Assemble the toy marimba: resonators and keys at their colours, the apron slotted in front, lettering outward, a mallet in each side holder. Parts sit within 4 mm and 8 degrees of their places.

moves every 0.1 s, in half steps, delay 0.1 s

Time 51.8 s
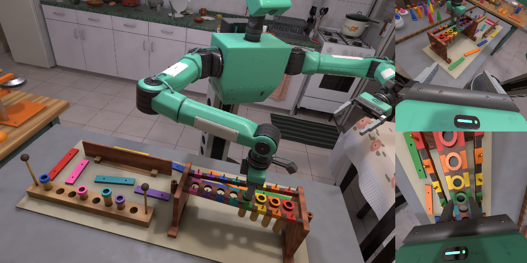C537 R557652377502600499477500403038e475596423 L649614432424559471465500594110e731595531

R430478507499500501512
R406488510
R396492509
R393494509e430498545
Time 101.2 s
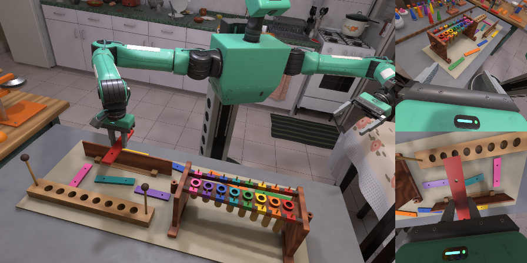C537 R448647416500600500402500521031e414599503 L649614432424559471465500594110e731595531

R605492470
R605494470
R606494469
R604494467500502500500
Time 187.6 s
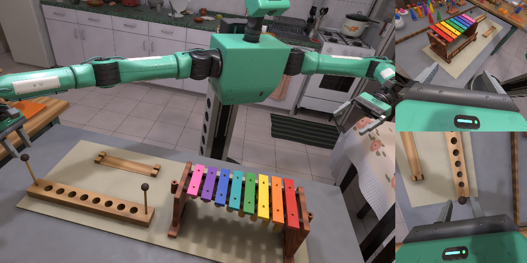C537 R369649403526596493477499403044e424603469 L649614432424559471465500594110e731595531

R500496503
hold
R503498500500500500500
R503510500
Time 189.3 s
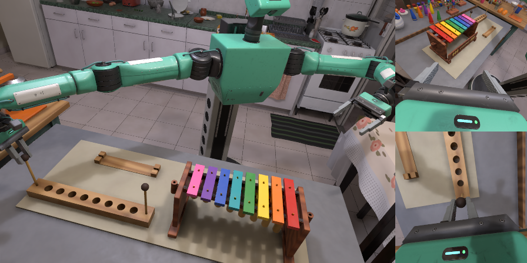C537 R369658403525597494477500403024e425606468 L649614432424559471465500594110e731595531

R503448503
R506444503
R521454503
R547468499
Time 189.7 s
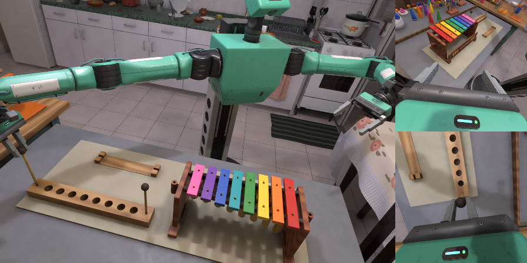C537 R369649403525597494477500403024e425603467 L649614432424559471465500594110e731595531

R564476501
R586476497
R602472494
R610472494
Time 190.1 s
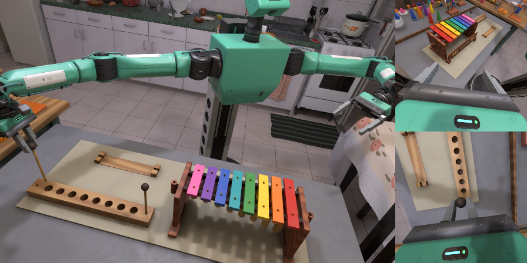C537 R382643402524597494477500403024e418602483 L649614432424559471465501594110e731595531

R610472494
R610472494e493502520
R609472492
R609472492
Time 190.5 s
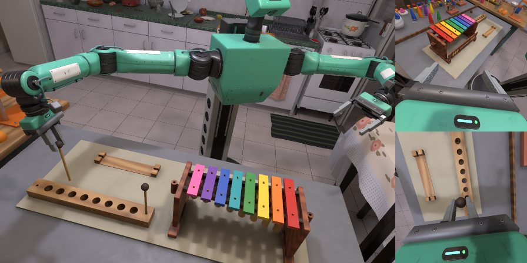C537 R405638400525597494477500403024e416600491 L649614432424559471465500594110e731595531

R610472494
R610470494
R609472492
R609472492
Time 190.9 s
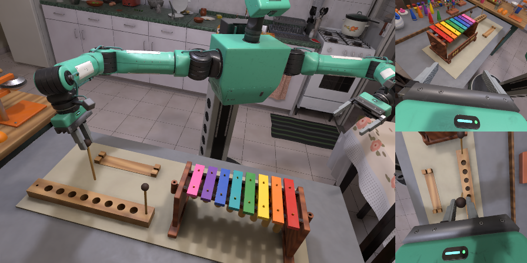C537 R429632397525597494477500403024e416600491 L649614432424559471465500594110e731595531

R609472492
R607472494
R607474494
R607474494
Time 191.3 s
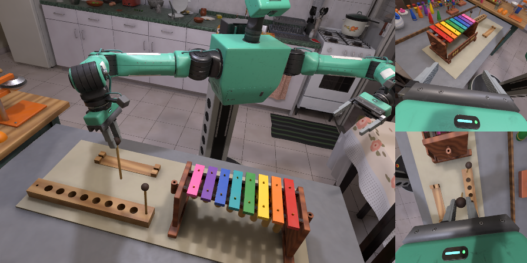C537 R453626395525597494477500403024e418602484 L649614432424559471465500594110e731595531

R606474493e522504442
R606476493e526500440 Le499496499
R606478493
R599480494
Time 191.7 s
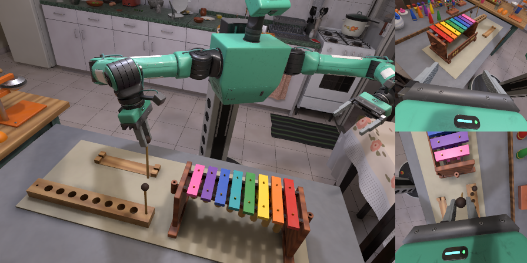C537 R477621393525597494477500403024e423603472 L649614432424559471465500594110e731595531

R588486495
R559496497
R530504500
R511506502
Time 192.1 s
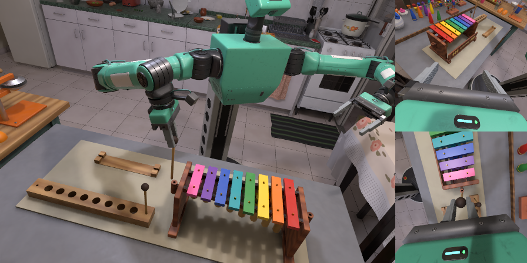C537 R495619391525597494477500403024e429603461 L649614432424559471465500594110e731595531

hold
hold
hold
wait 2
R500496503
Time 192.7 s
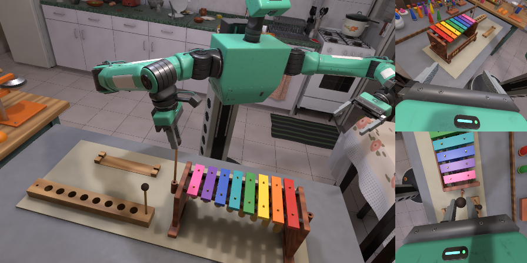C537 R497620391526596494477500403024e429604460 L649614432424559471465500594110e731595531

hold
hold
hold
R499506504
R499512504
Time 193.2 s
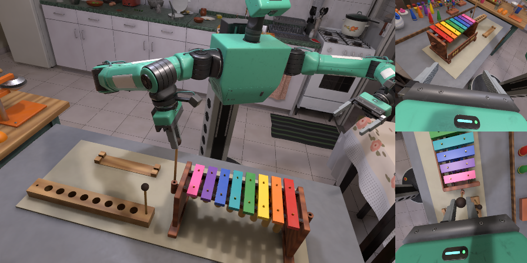C537 R497619391526596494477500403024e429603460 L649614432424559471465500594110e731595531

R499512504
R500510503
R500512503
R500516503
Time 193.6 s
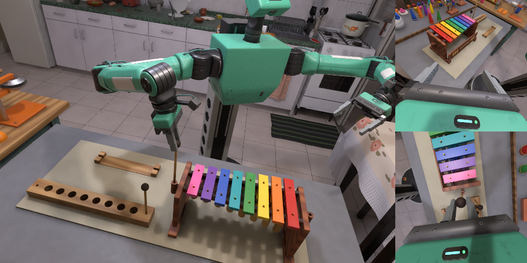C537 R496622391526596494477500403024e428604461 L649614432424559471465500594110e731595531

R500510503
R500502503
hold
hold
R503522503
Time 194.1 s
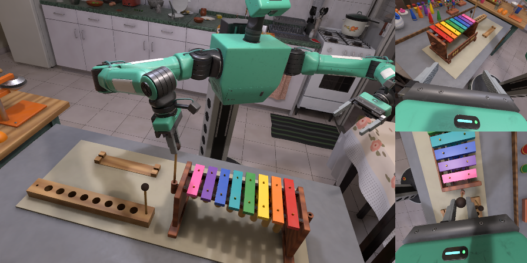C537 R496625391526596494477500403024e428604462 L649614432424559471465500594110e731595531

R503542503
R501540501
R500526503499500501511
R502510504
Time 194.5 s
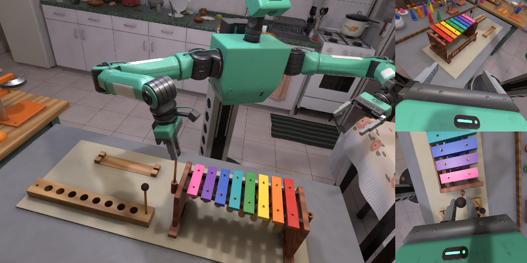C537 R497632391526596494477500403024e427606464 L649614432424559471465500594110e731595531

hold
R501498501
R499496501
R499482501
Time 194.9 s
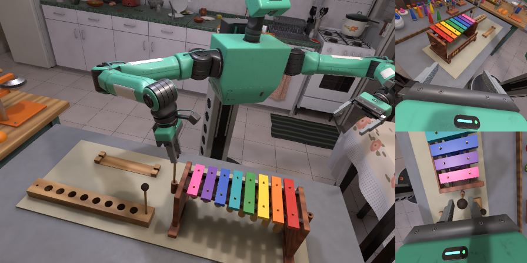C537 R497633391525597494477500403035e427606464 L649614432424559471465500594110e731595531

R499466501
R496460499
R486462495
R461472481500500503500
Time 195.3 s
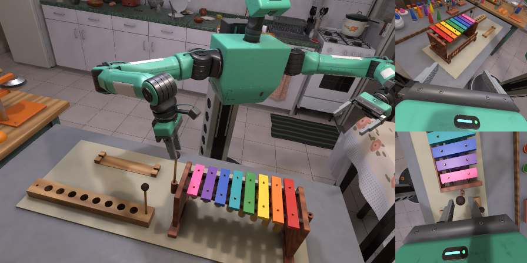C537 R496628391525597494477500403035e428605463 L649614432424559471465500594110e731595531

R437484465502500507508e504492493
R428504460502500507500 Le498504493
R431528463502500507500e500504497
R445556472502500507500e497504503
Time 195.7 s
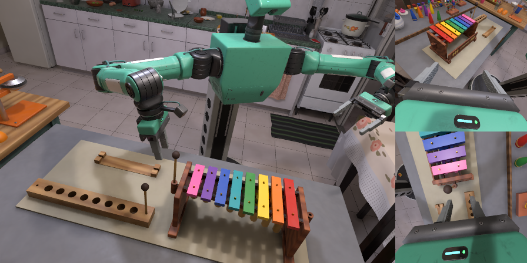C537 R484625384522597495477500403043e428604462 L649614432424559471465501594110e731595531

R459574480500500508500
R474582490500500508500
R487576496500500506500
R494556500500500503500
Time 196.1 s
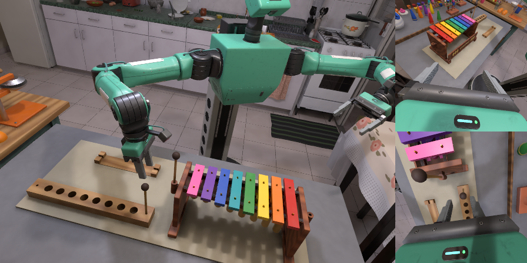C537 R475640379516599496477500403043e427606463 L649614432424559471465501594110e731595531

R497532503500500503500
R500512503
hold
hold
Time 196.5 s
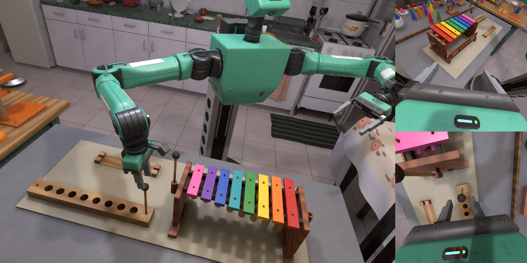C537 R474649379514599497477500403043e427607464 L649614432424559471465500594110e731595531

hold
R500498503
R500502503
R500518503
R500534503
R499538501
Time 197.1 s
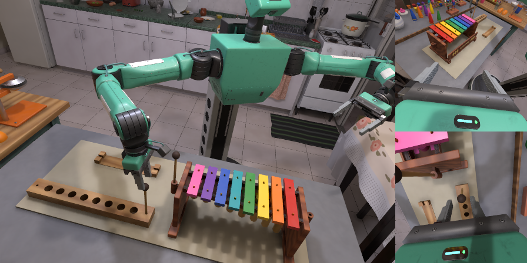C537 R474651379514599497477500403043e427608464 L649614432424559471465500594110e731595531

R499534501499500501500
R500520503
hold
hold
